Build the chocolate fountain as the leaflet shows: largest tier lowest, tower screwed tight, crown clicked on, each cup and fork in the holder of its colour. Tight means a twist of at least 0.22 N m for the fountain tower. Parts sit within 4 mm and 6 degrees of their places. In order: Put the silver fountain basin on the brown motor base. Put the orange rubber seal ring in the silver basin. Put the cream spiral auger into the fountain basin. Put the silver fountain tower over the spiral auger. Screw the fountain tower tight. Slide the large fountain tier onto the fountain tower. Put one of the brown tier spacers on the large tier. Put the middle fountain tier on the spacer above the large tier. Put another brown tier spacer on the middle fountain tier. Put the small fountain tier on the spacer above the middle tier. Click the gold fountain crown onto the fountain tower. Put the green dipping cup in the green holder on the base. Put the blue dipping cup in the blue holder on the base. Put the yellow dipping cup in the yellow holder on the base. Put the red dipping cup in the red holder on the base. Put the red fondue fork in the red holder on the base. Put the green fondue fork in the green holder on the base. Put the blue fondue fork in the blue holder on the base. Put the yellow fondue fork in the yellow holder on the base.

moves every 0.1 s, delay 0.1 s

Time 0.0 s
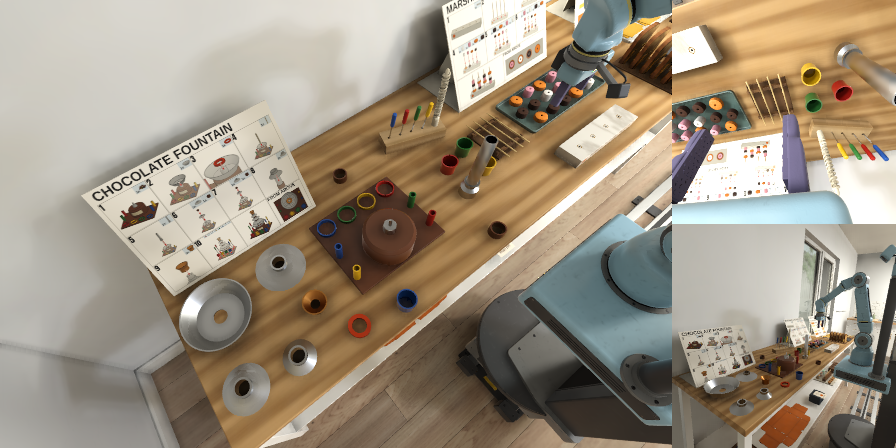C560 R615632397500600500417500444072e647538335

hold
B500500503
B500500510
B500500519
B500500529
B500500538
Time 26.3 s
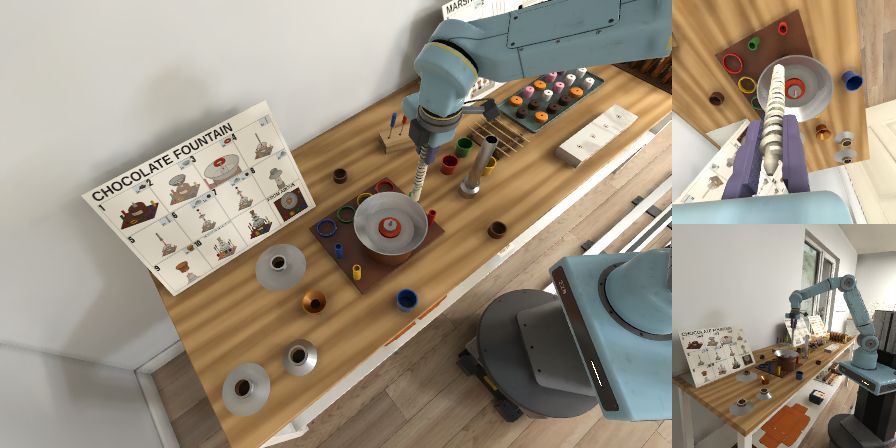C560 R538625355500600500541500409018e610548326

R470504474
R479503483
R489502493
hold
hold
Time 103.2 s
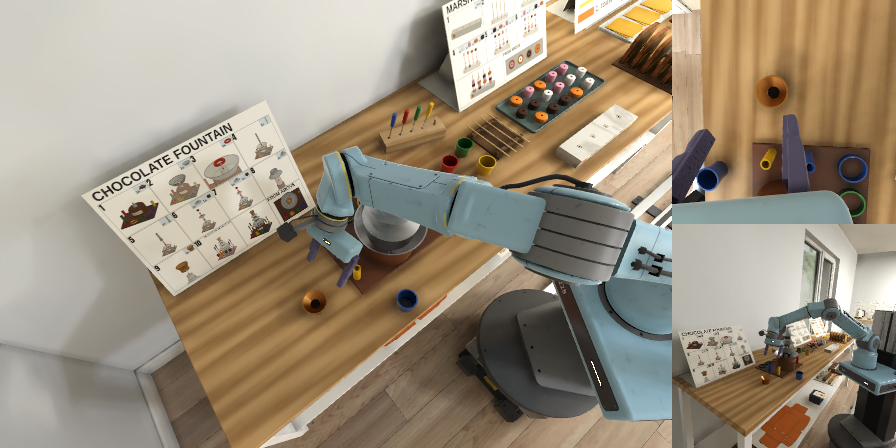C560 R480659320462584460427499568071e563588296

R482547485503503497500e484539488
R486541488502502498500
R492530492502501499500
R497518497
R499508499
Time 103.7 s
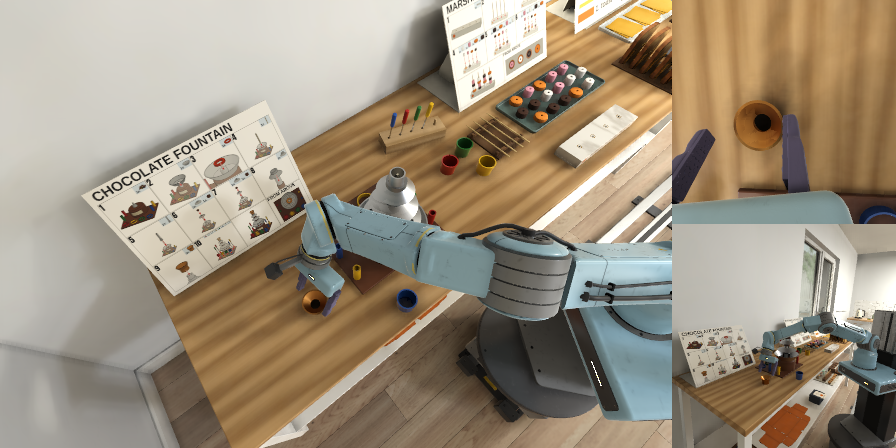C560 R473679313464587466429499571071e556605291

hold
hold
hold
R500505500500501500500
R501511500
R501513499
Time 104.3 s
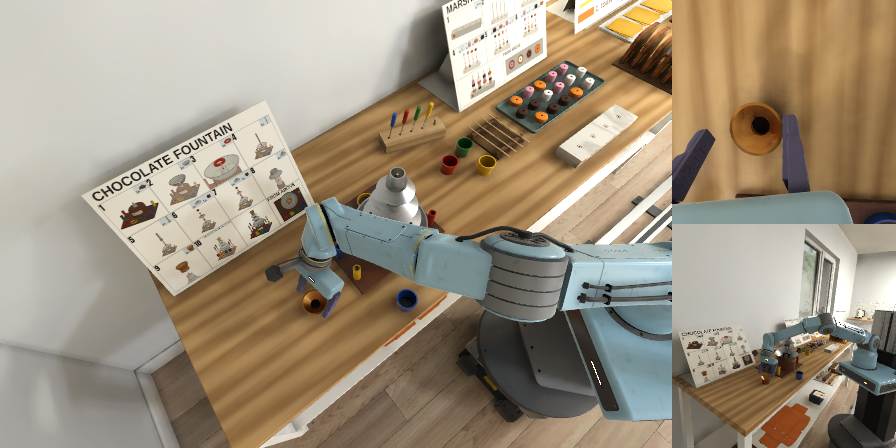C560 R473681313464587466430499571071e556607291

R501512499
R502510499
R502506499
R501502499
hold
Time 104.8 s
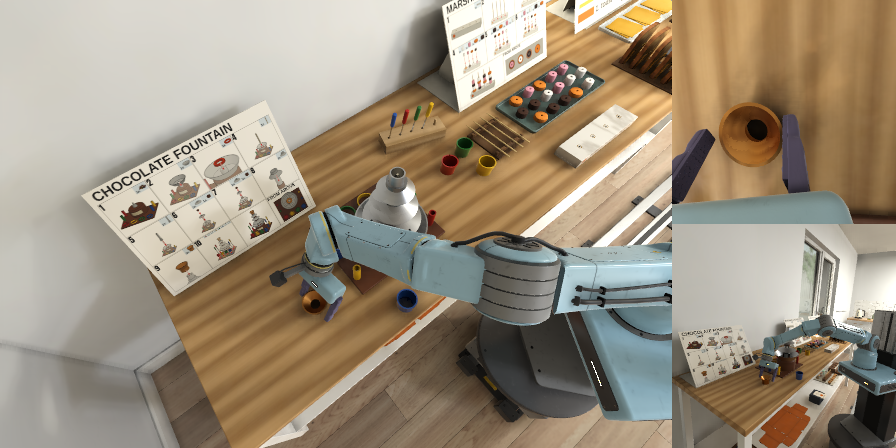C560 R473687313464587466430499571071e555609290

hold
R500500500500500500460
R500500500500500500460
R500500500500500500460
R500500500500500500460
R500500500500500500490
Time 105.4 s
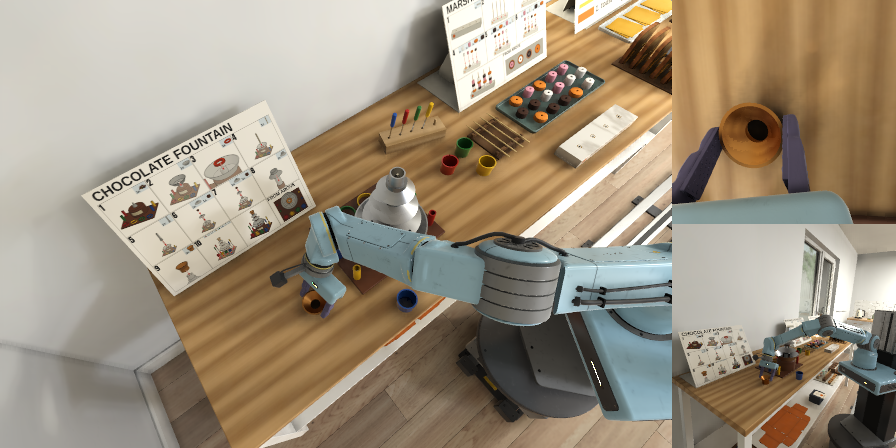C560 R473687313464587466430499571058e555609290

R500500500500500500490
R500496500500500500490
R500489500
R503478503
R508468508
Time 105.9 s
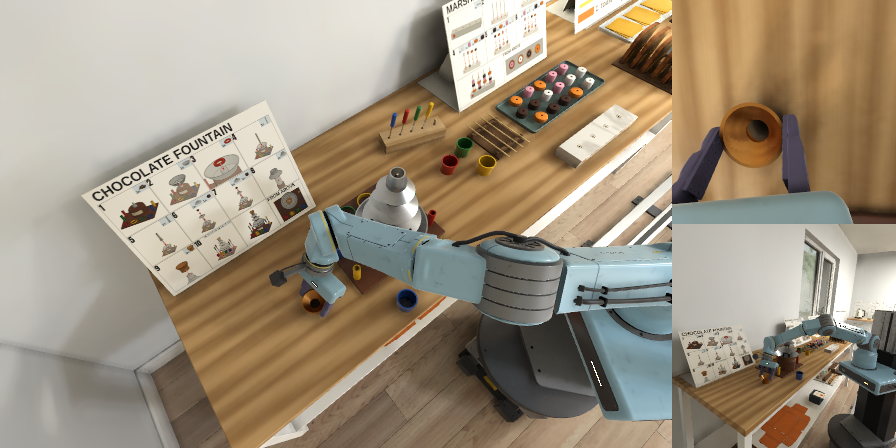C560 R473685313463587466430499571057e555608290

R514459514e511471501
R519456518
R522456520
R522455521
R522455520
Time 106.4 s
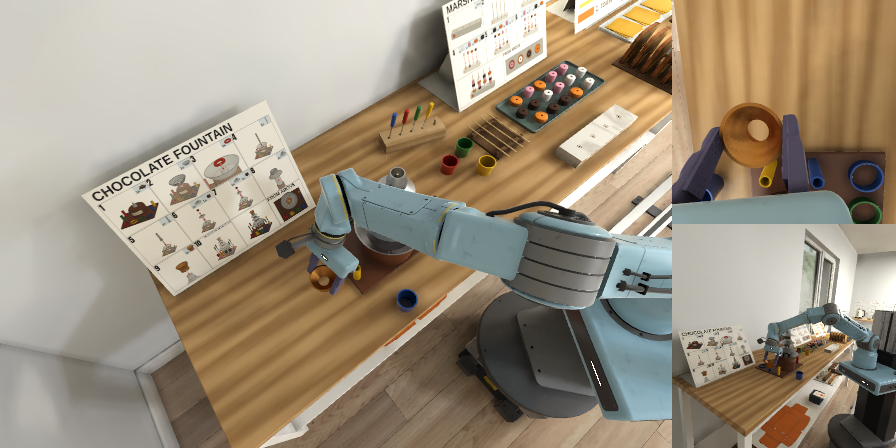C560 R482664320463586466430499572057e562592291

R522454520
R522453521
R522454522
R523455522e518475510
R523456522
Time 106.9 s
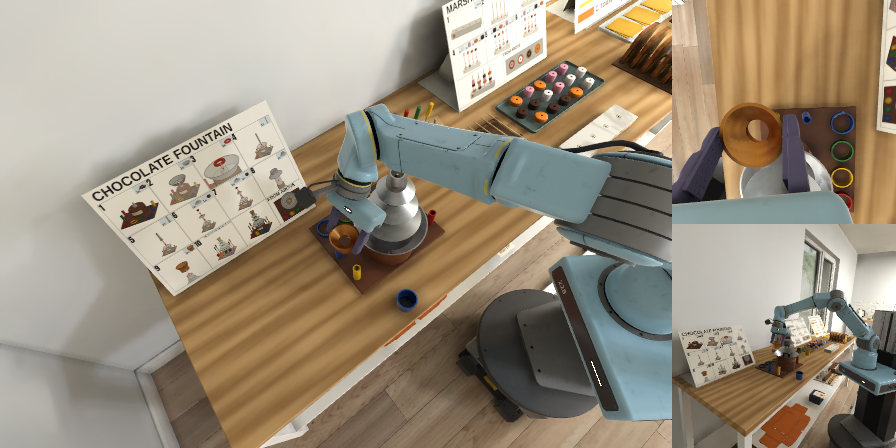C560 R494639331463586466430499572057e573574297

R524457523
R526458525
R528463526
R529472528
R527483526
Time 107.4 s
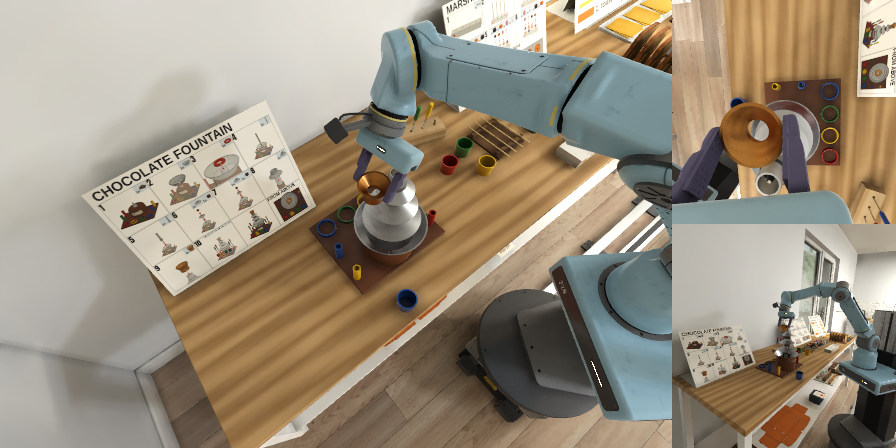C560 R508617343463586466430499572057e584562303

R521495520
R512501511
R505502505
hold
hold
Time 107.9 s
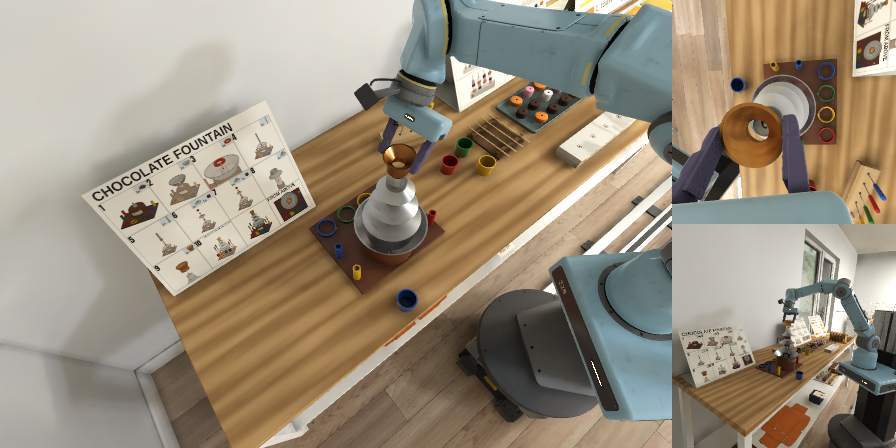C560 R518613352464587466430499572057e589557308

R500503500
R501506500
R501508500
R500509500
R500510500
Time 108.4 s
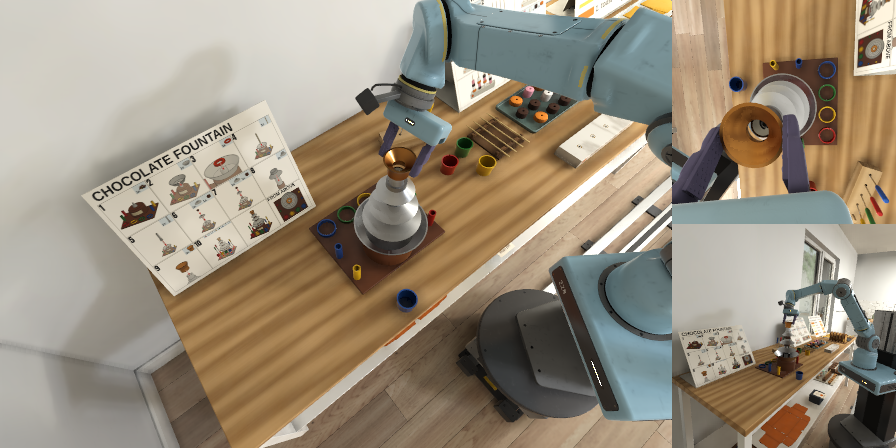C560 R519616352463586466430499572057e589558308

R500510500
R500508499
R500507500
hold
hold
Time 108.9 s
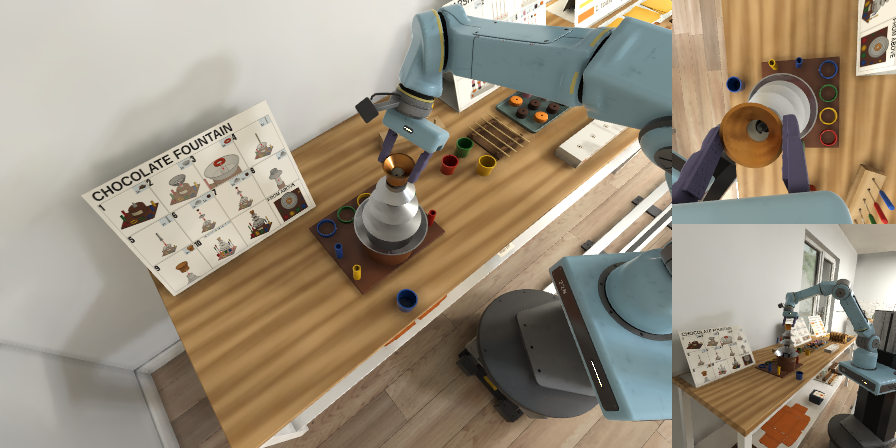C560 R518619352463586465430499572057e588559308

R501503500
R501502500
R501501500
R501500500
hold
hold
R501500500500500500515
R501500500500500500513
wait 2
